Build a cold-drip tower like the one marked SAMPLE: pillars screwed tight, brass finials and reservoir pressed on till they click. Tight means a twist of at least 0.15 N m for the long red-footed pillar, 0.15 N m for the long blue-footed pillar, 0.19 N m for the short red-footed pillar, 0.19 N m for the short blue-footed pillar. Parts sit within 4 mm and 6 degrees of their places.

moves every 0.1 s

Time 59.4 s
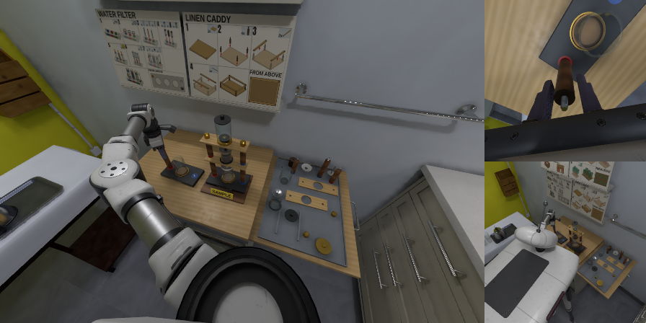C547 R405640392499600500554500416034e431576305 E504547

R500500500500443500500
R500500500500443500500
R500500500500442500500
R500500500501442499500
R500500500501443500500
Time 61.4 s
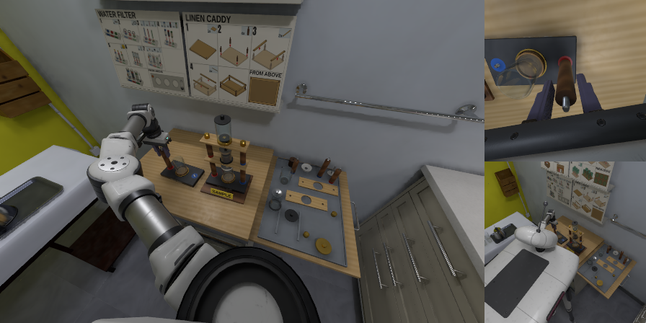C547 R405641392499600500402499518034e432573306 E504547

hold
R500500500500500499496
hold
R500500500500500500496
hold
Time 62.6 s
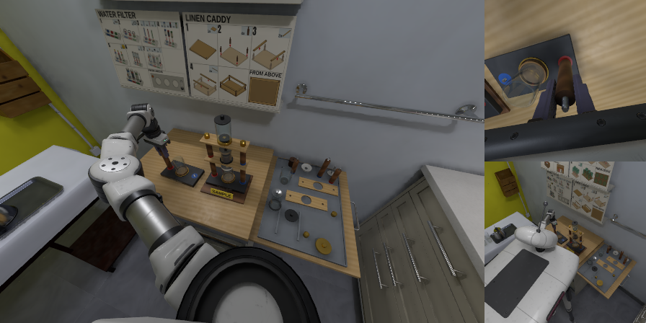C547 R405641392500600500414499551024e432573306 E504547

R501503500500557500500
R501503500500558500500
R501503500500558501500
R501503499500557501500
R501503499500557500500
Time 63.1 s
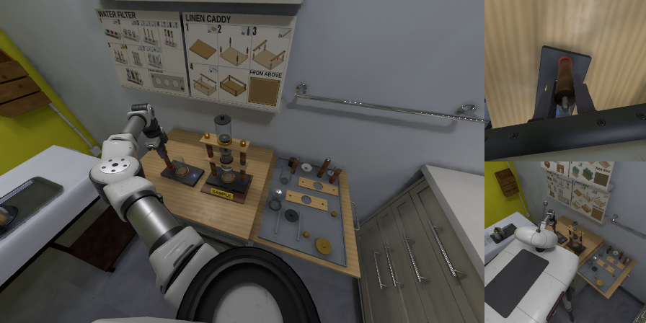C547 R405641392499600500493500600024e432574306 E504547

R501503499500558500500
R501503499500558500500
R501503499500557500500
R501503499500557500500
R501503499500557500500
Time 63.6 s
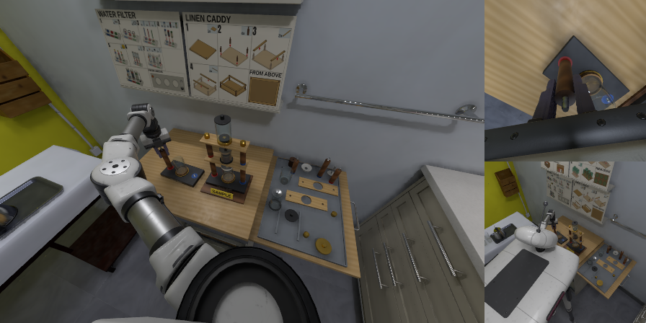C547 R405641392500600500590500544024e432575306 E504547

R501503499500558500500
R501503499500558500500
R500503499500557500500
R500503499500557500500
R500503499500557500500
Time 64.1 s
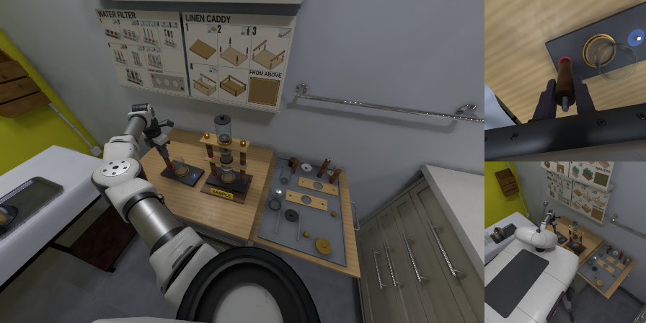C547 R405641392500600500581500442024e432576306 E504547

R500503499500557500500
R500503499500558500500
R500503499500558500500
R500503499500557500500
R500503499500557500500
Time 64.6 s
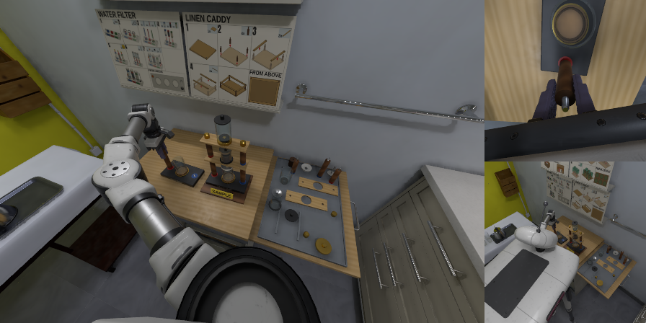C547 R405641392500600500487500401024e432577306 E504547

R500503499501557500500
R500503500501557500500
R500503500500554500500
R500503500500534500500
R500503500500512500500
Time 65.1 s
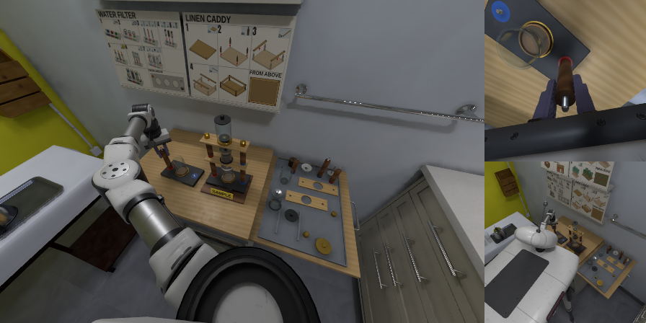C547 R405641392500600500414500449024e431578306 E504547

hold
hold
R500501500
R500500500500500500514
R500500500500500500510
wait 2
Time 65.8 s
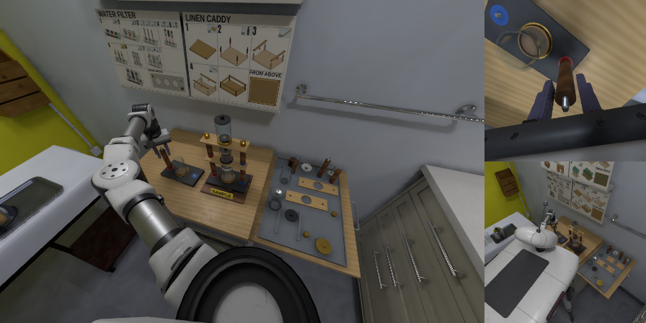C547 R405641392500600500412500453034e431577306 E504547

hold
hold
R500500500500496500500
R500500500500476500500
R500500500500454500500
R500500500500445500500
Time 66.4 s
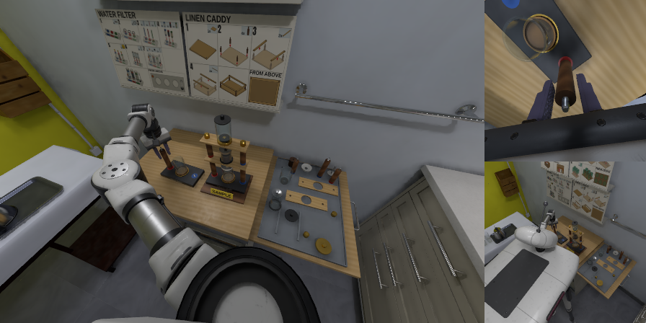C547 R405641392500600500434500425034e431577305 E504547

R500500500500443500500
R500500500500443500500
R500500500500443500500
R500500500500442500500
R500500500500442500500
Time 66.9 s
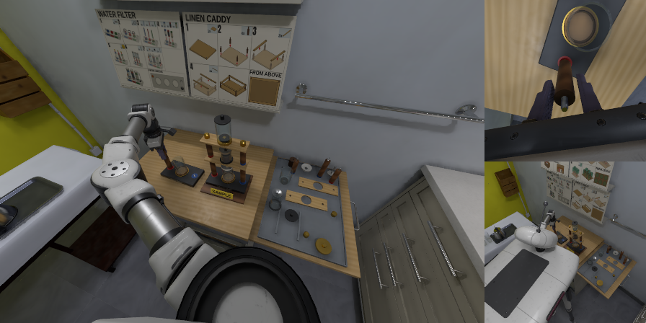C547 R405641392499600500535500406034e432577306 E504547

R501500500501443500500
R500500500501443500500
R500500500500443499500
R500500500500443499500
R500500500500443500500
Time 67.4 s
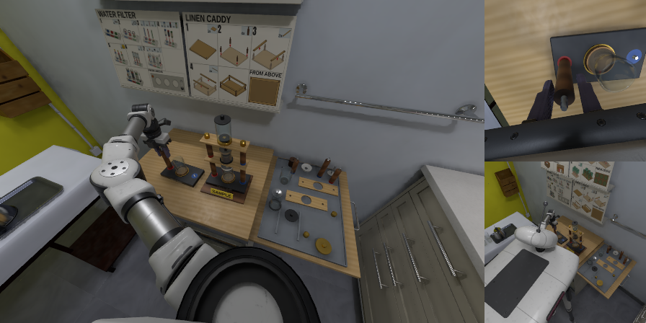C547 R405641392500600500599500486034e431576305 E504547

R500500500500443500500
R500500500500443500500
R500500500500443500500
R500500500500443500500
R500500500500442500500
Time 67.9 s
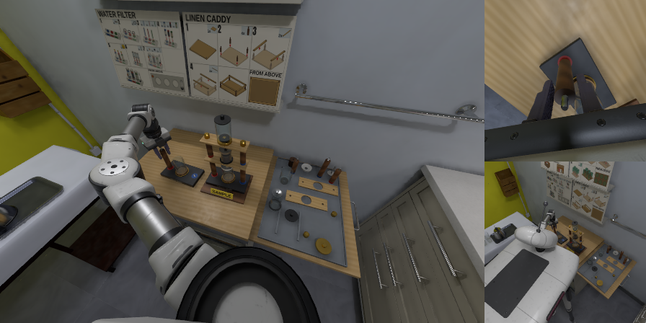C547 R405641392499600500560500580034e431575305 E504547

R500500500500442500500
R500500500500443500500
R500500500500443500500
R500500500500443499500
R500500500500443499500
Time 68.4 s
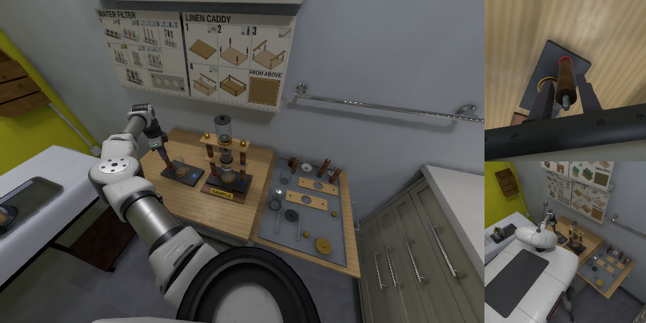C547 R405641392500600500457500590034e432574306 E504547

R500500500500443500500
R500500500500443500500
R500500500500447500496
R500500500500466500500
hold
